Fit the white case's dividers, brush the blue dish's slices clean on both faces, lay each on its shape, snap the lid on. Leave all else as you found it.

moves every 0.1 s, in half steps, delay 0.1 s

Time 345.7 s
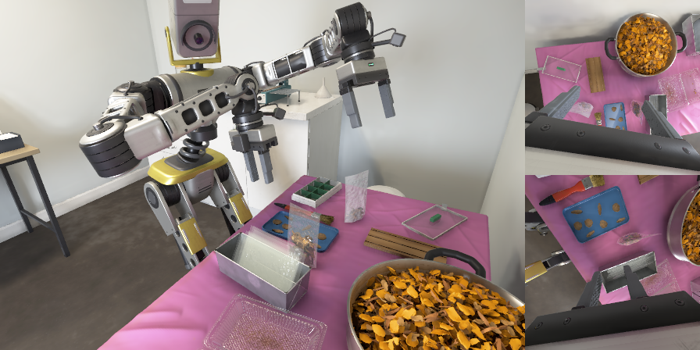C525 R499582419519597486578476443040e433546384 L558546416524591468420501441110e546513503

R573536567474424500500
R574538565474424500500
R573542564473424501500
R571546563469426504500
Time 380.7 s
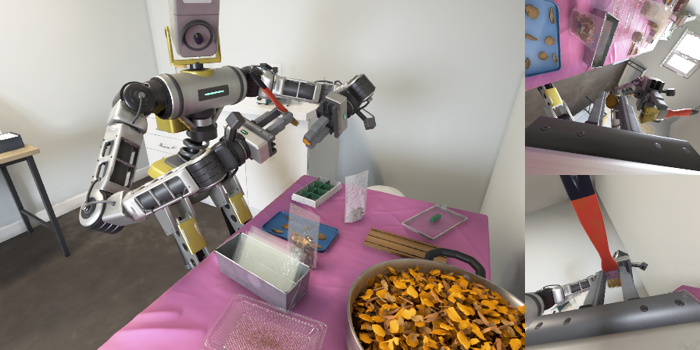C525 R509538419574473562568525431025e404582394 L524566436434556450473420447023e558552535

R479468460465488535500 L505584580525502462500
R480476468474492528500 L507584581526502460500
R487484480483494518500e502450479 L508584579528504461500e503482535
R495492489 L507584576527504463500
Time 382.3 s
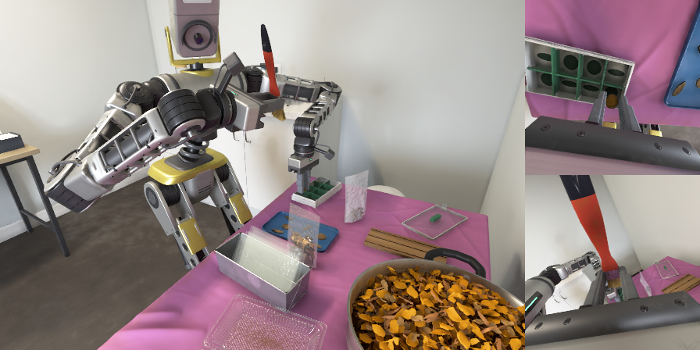C525 R504531410570507571567525430025e404564385 L528621479500600499434500425023e558554544

L504508501
L504510501502498501500
L502510501
L500506500500500500500
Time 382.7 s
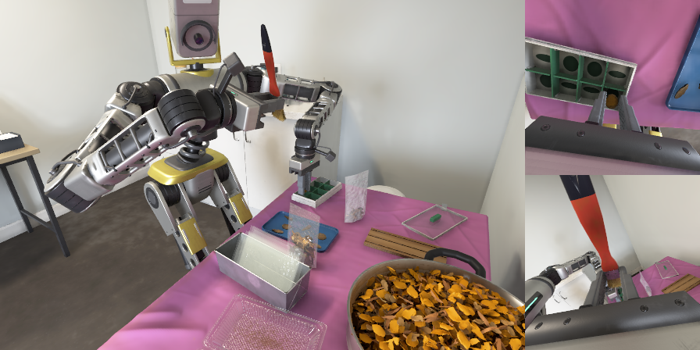C525 R504531410570507571567525430025e404564385 L529623479499600500434500425023e558554544

hold
hold
L500500500500500500509
hold
hold
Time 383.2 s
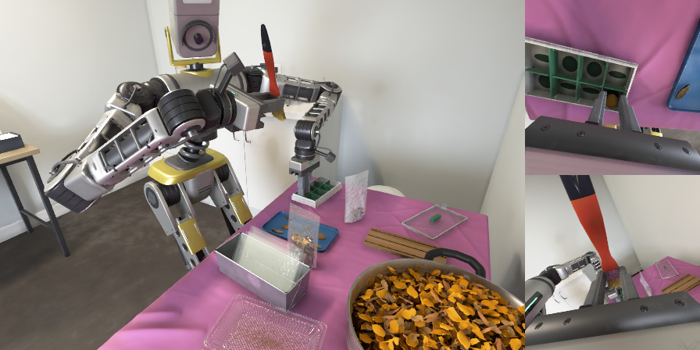C525 R504531410570507571567525430025e404564385 L529623479500600500434500425032e558554544

hold
hold
hold
hold
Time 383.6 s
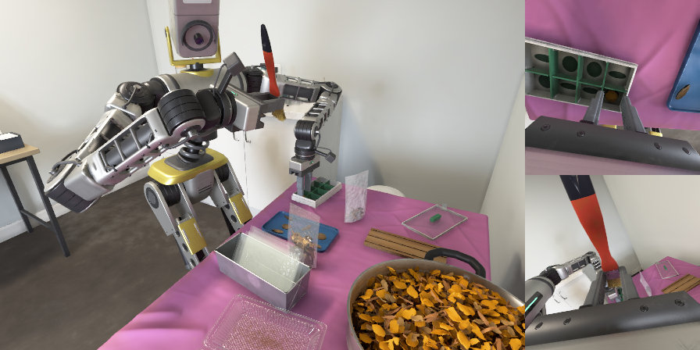C525 R504531410570507571567525430025e404564385 L529623479500600500434500425032e558554544

hold
L498488499500506500507
L496474492500514500500
L490462472500530500500
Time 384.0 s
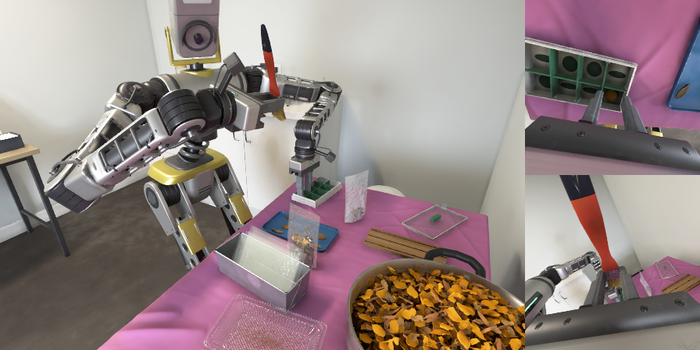C525 R504531410570507571567525430025e404564385 L529622479500600500432500427039e558553543

L479456448500546500500
L471464431500554500500
L467476419500558500500
L465488415500560500500
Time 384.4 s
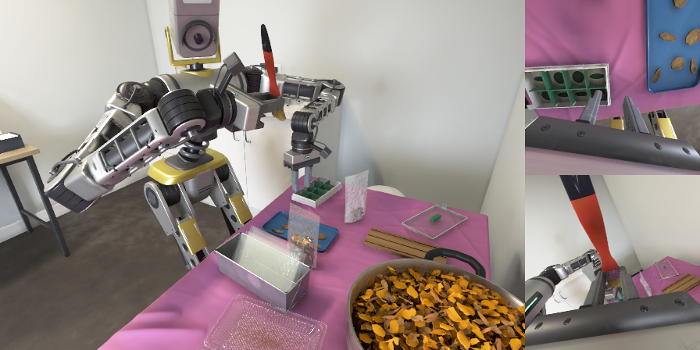C525 R504531410570507571567525430025e404564385 L524614467500600500411500455039e558551527

L464494412500562500500e478492402
L464504412498562499500e472494408
L464514417498560499500
L469528427500556500500
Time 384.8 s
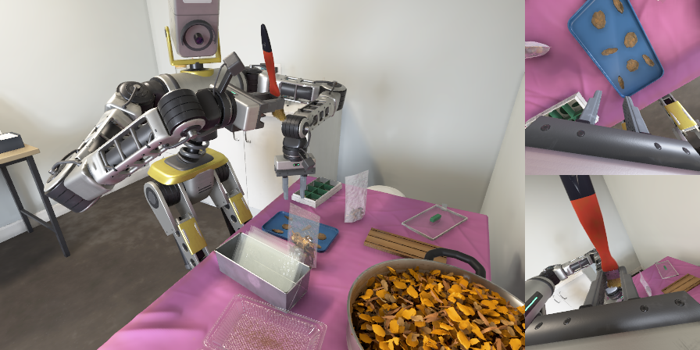C525 R504531410570507571567525430025e404564385 L516613447500600500400500501039e552551506

L476538439500550500500
L485538464497536501500
L494530487497518501500
R499500502 L499516497498506499500
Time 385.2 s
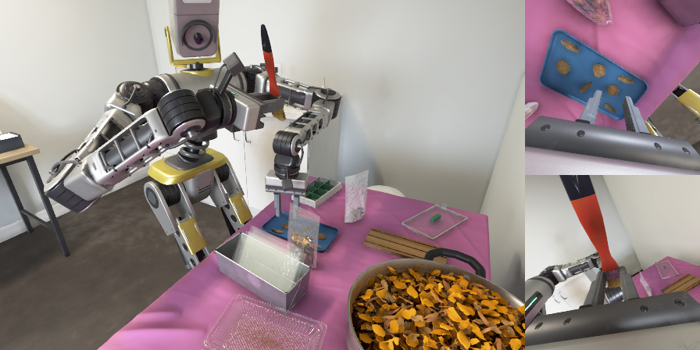C525 R504531410570507571567525430025e404564385 L511621437500600500405500532039e546554498

L500506500500502500500
hold
hold
L500510500
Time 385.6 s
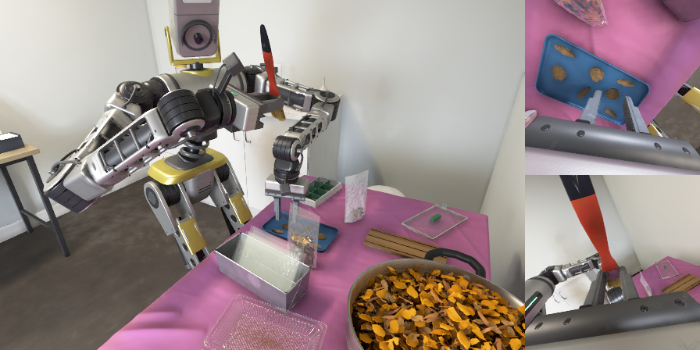C525 R504531410570507571567525430025e404564385 L511622436500600500406500534039e546555498

L500520500
L500526500
L500524500
L500522500
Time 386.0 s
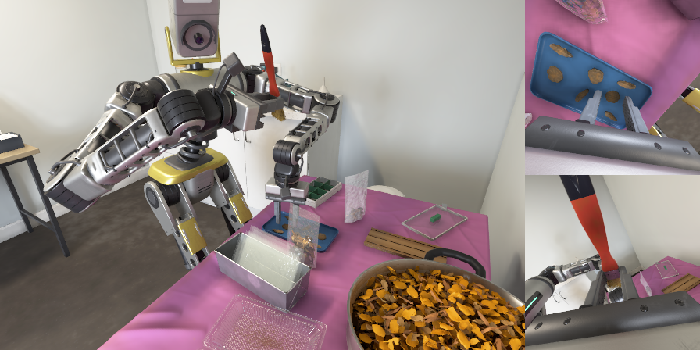C525 R504531410570507571567525430025e404564385 L511626436500600500406500534039e546557498

L500520500
L500512500
hold
hold
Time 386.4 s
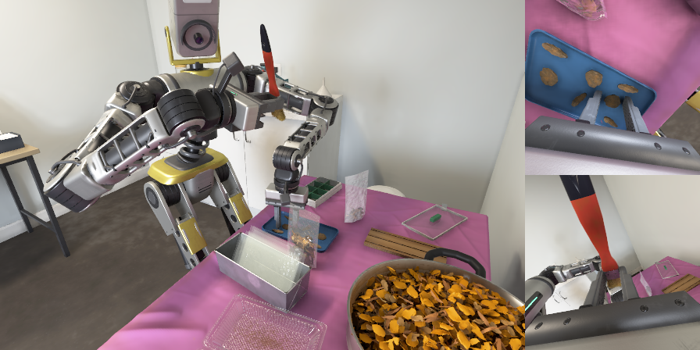C525 R504531411570507571567525430025e404564385 L511629436500600500406500534039e545559498

L500504500
L500502500
hold
hold
L500502500500500500483
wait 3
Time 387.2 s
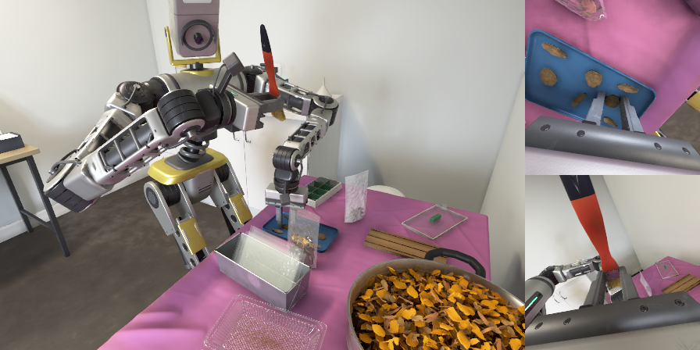C525 R504531410570507571567525430025e404564385 L511629436500600500406500534026e545559498

hold
hold
L502486501
L502468501499498502500
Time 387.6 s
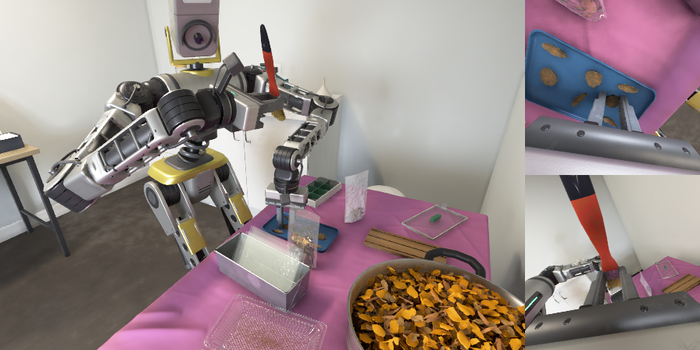C525 R504531410570507571567525430025e404564385 L511628436500600500406500534024e545558498

L501448498498488503500e513472506
L501436498495476508500e517468514
L506420494490454515500
L514406490487436523500
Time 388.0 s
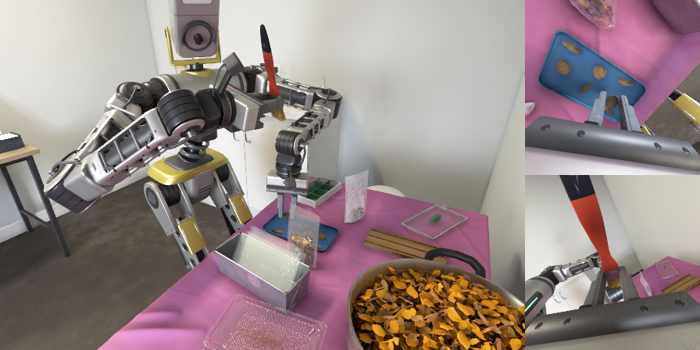C525 R504531410570507571567525430025e404564385 L512614436494600495401495514023e549552502

L518400488489428528500
R502500501 L519398486489426531500
R507502507 L520398487493426536500
R514506519 L522398488495428540500e519474541
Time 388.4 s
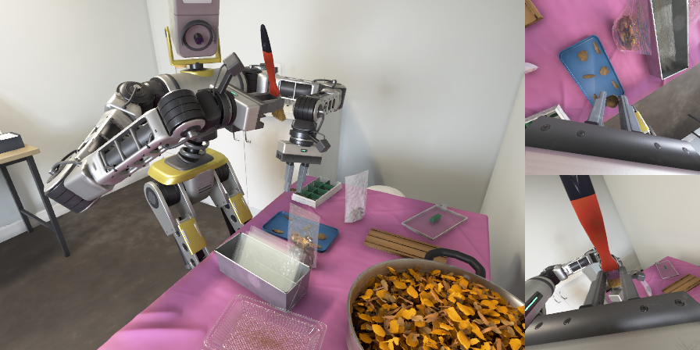C525 R504531411570507571567525430025e405564385 L516591433478595479412471462023e554548511

R526512534 L526398486499428542500
R534518546 L524398485502430544500
R538524551 L523402487505436544500
R536528547 L522410488506444542500
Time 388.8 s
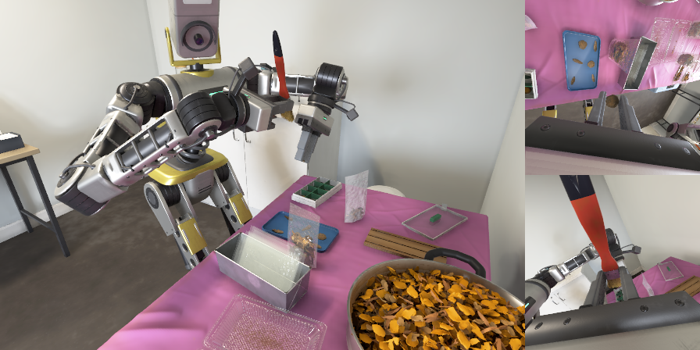C525 R511535420570507571567525430025e410567385 L521569430463586464457450425023e557542517

R526524534 L518434490507458533500
R513518520e506500502 L512460493505474522500
R506510509e500496500 L505482496502488511500
Re500498500 L501494498
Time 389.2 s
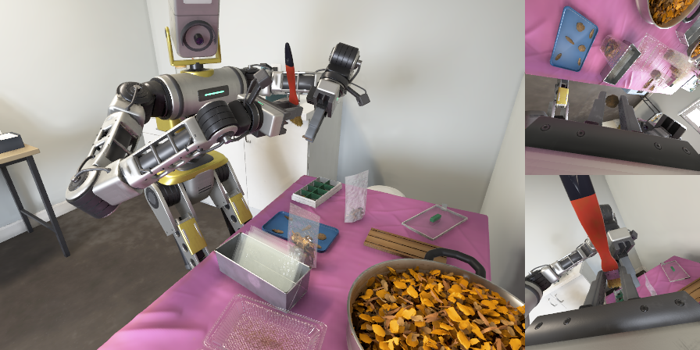C525 R515539426570507571567525430025e412568386 L524558429457580457484447417023e557540519

R500500500
hold
R501502503
R513516516
R524530530
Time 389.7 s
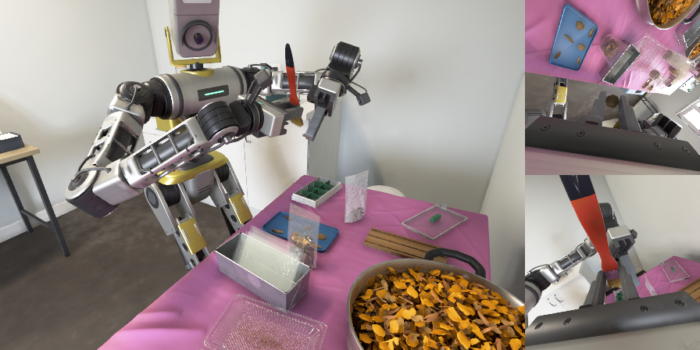C525 R516541427570507571567525430025e413569386 L524558428457580458484447417023e557540519

R518528519
R507522500
R498520492
R496518495499500502500
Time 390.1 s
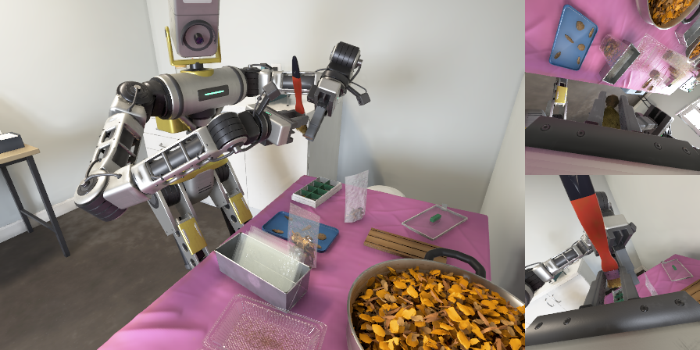C525 R519546429570507571567525430025e414572388 L524558428457580458484447417023e557540519

R494506491
R493496488
R499498497
R504506508
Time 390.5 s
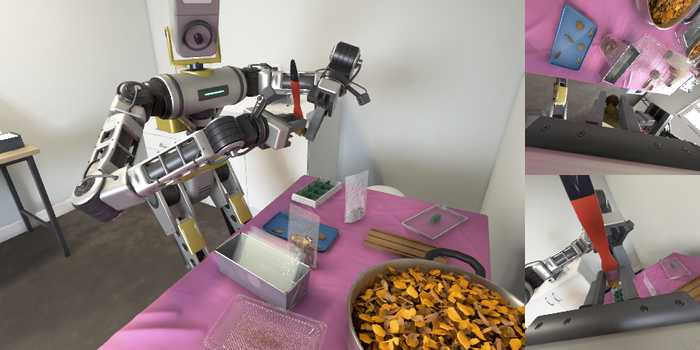C525 R518547427570508571567525430025e413572388 L524558428457580458484447417023e557540519

R501502503
R496494492
R499498497
R504506508
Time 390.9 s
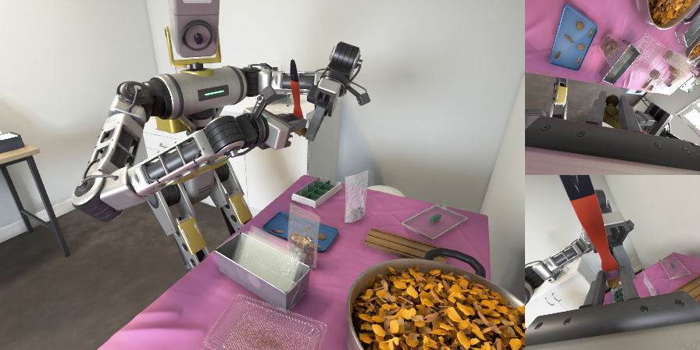C525 R518547427570508571567525430025e413572388 L524558428457580458484447417023e557540519

R501502503
R496494492
R499498497
R504506508
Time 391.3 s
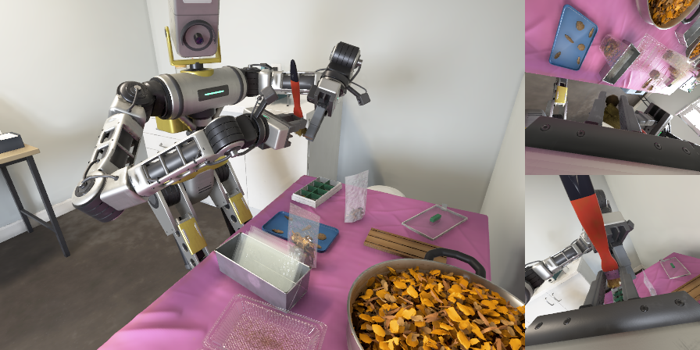C525 R518547427570508571567525430025e413572388 L524558428457580458484447417023e557540519

R501502503
R496494492
R499498497
R504506508
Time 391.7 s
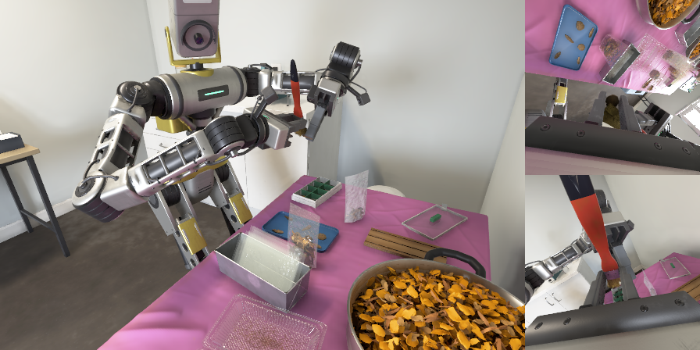C525 R518547427570508571567525430025e413572388 L524558428457580458484447417023e557540519

R501502503
R496494492
R499498497
R504506508
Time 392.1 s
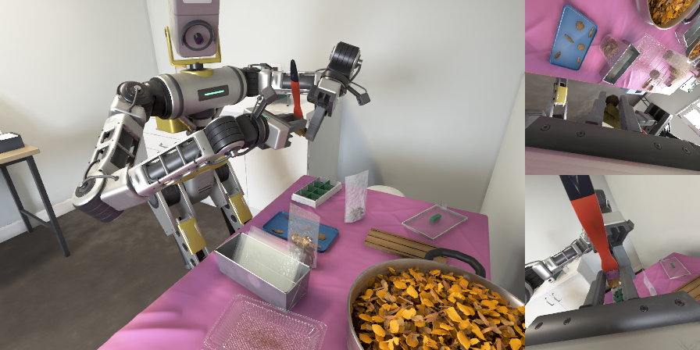C525 R518547427570508571567525430025e413572388 L524558428457580458484447417023e557540519

R501502503
R496494492
R498498496
R504506508
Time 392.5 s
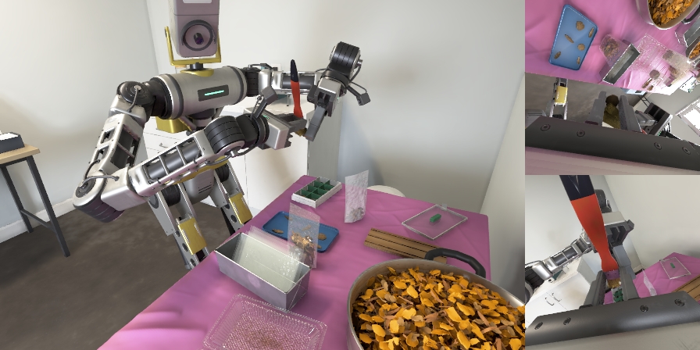C525 R518547427570508571567525430025e413573388 L524558428457580458484447417023e557540519

R502502504
R496494492e493492496
R498498496e495494497
R504506508e502502501
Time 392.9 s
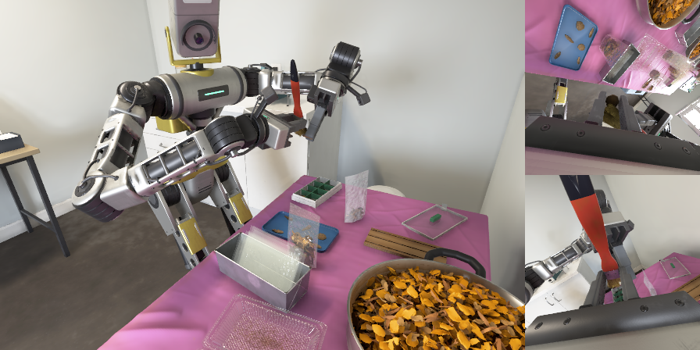C525 R518547427570508571567525430025e413572388 L524558428457580458484447417023e557540519

R502502504e500502500
R496494492e495496497
R498498496
R504506508
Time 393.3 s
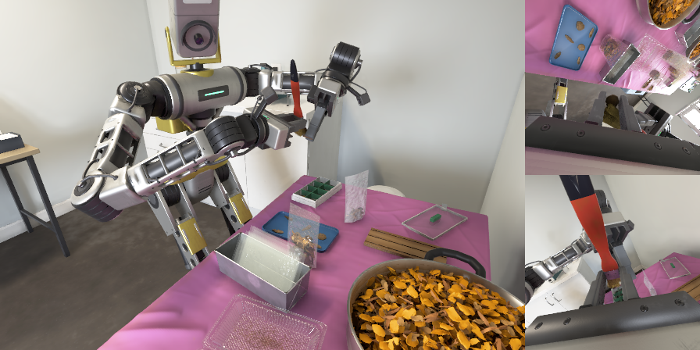C525 R518547427570508571567525430025e413572388 L524558428457580458484447417023e557540519

R502502504
R496494492
R498498496
R504506508
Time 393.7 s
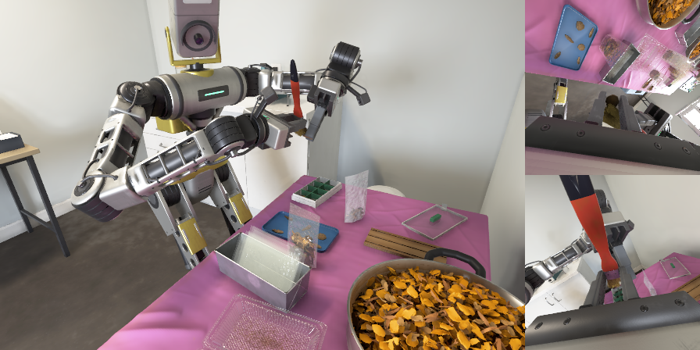C525 R518547427570508571567525430025e413572388 L524558428457580458484447417023e557540519

R502502504
R496494492
R498498496
R504506508
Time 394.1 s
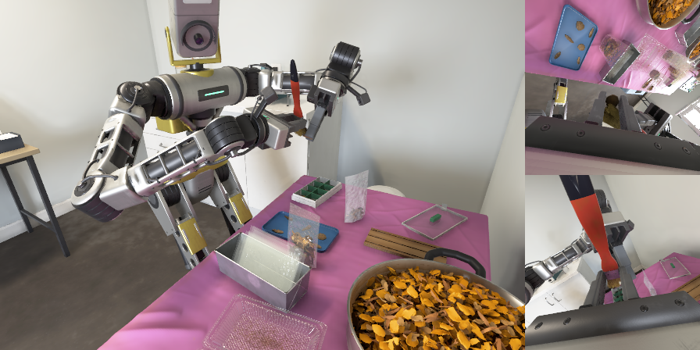C525 R518547427570508571567525430025e413572388 L524558428457580458484447417023e557540519

R502502504
R496494492
R498498496
R504506508
